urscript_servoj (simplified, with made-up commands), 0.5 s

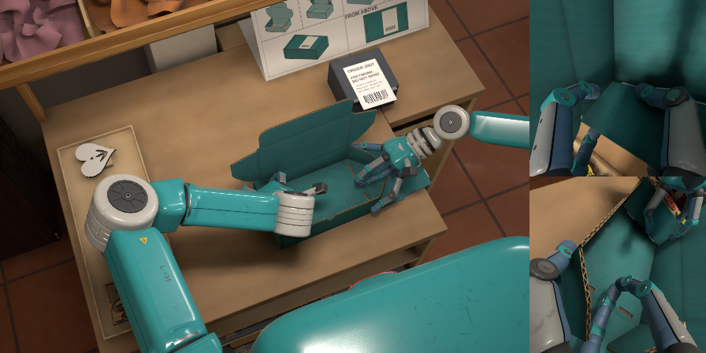R joints 45 56 -64 99 124 -41 16, 416 -119 33, -4 85 -53, 100 4 -1, 126, tips 0 -66 122, 5 0 123, 0 80 119, -3 0 123. L joints 87 31 -100 115 -135 79 -17, 442 79 43, 57 5 -82, -53 -74 -41, 57, tips 0 36 123, 34 0 123, 0 -35 123, -35 0 123. Torso joints 472. Base. Camera -56 225 1168, 43 -13 -89, -33 -94 -2
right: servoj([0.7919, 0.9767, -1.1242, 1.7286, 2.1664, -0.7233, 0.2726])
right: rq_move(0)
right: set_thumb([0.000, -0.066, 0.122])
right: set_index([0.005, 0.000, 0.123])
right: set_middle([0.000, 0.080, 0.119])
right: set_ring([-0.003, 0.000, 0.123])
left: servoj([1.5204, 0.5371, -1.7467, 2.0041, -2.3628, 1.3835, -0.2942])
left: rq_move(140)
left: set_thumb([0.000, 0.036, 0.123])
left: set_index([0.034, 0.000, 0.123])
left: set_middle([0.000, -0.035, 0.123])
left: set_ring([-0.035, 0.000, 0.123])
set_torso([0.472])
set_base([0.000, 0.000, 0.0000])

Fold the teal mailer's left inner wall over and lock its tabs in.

right: servoj([0.7904, 0.9745, -1.1241, 1.7240, 2.1678, -0.7272, 0.2681])
right: rq_move(18)
right: set_thumb([0.000, -0.054, 0.124])
right: set_index([-0.009, 0.000, 0.114])
right: set_middle([0.000, 0.057, 0.127])
right: set_ring([0.012, 0.000, 0.113])
left: servoj([1.5161, 0.5368, -1.7717, 2.0104, -2.4200, 1.3935, -0.2625])
left: rq_move(178)
left: set_thumb([0.000, 0.025, 0.123])
left: set_index([0.025, 0.000, 0.123])
left: set_middle([0.000, -0.026, 0.123])
left: set_ring([-0.026, 0.000, 0.123])
set_torso([0.473])
